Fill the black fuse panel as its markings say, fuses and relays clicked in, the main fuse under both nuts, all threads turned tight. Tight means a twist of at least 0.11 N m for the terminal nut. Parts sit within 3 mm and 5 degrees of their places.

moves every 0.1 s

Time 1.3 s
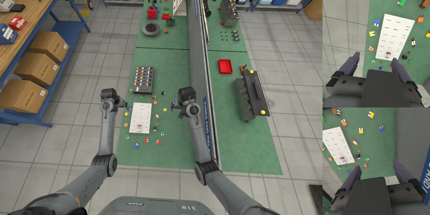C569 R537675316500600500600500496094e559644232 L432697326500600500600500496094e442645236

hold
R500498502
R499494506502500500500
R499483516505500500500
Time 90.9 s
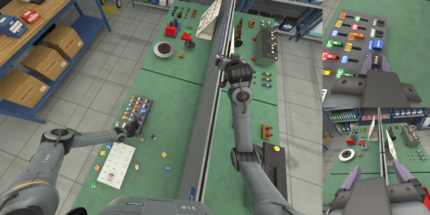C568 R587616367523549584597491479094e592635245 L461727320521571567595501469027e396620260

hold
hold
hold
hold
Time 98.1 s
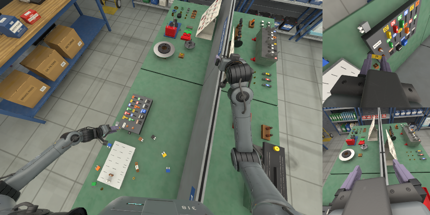C568 R587616367523549584597491479094e592635244 L418715292549580533567441544028e368612214

L539500550525523525500
L539500550524523526500
L539499550523522527500e527525529
L535501546520521527500
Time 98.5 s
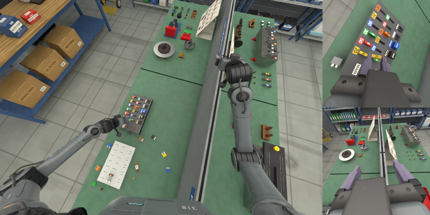C568 R588616367523549584597491479094e592635244 L437715317530580552595470491028e378624225

L530505539516517524500
L521511527511512517500
L512517514506507510500
L503518505503503504500
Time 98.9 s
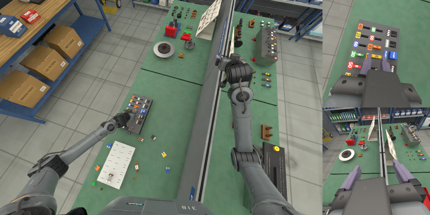C568 R588616367523549584597490479094e592635245 L447718330521577560595498470028e389631234

L501513501
L500506500500500500500
L500502500
hold
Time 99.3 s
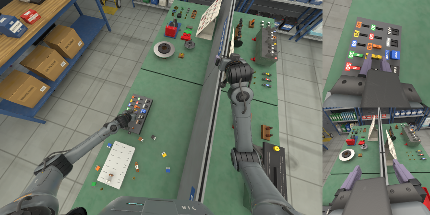C568 R587616367523549584597491479094e592635245 L448723330520576561595500469028e392632235

hold
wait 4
L499501500
L499503500
L500506499
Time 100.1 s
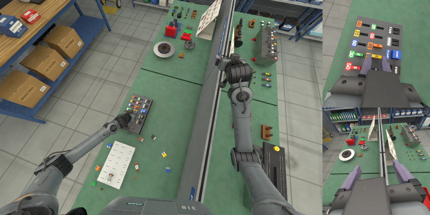C568 R587616367523549584597491479094e592635245 L447724330520577561595500469028e392632235

L501509499
L500510499
L500510498
L499511496
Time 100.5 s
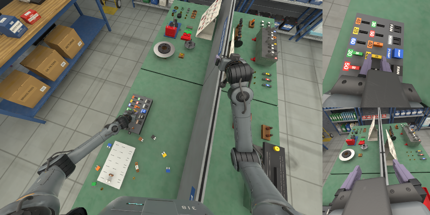C568 R587616367523549584597491479094e592635244 L447727330520576562595500469028e394634235

L499512494
L499514494
L499517494
L499518494
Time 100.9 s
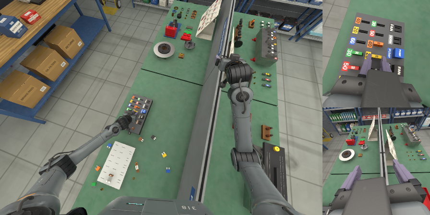C568 R588616367523549584597491479094e592635244 L447728330521575563595500469028e395635234

L500501499500500500500
hold
hold
R500500500
hold
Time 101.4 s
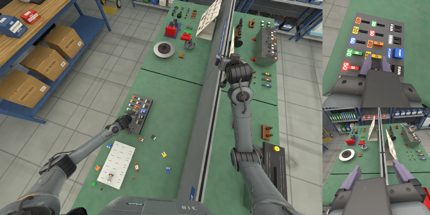C568 R587616367523549584597491479094e592635245 L447728330521575563595500469028e395634234

L500501498500500500510
L500501498500500500508
hold
hold
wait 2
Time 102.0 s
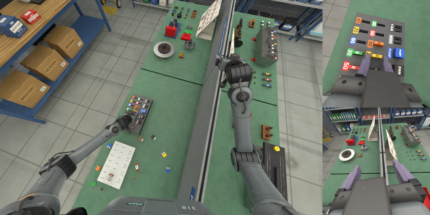C568 R587616367523549584597491479094e592635244 L447728330520575563595500469036e395634234

L501500499
L501496499
L501490499
L501480499500502502500
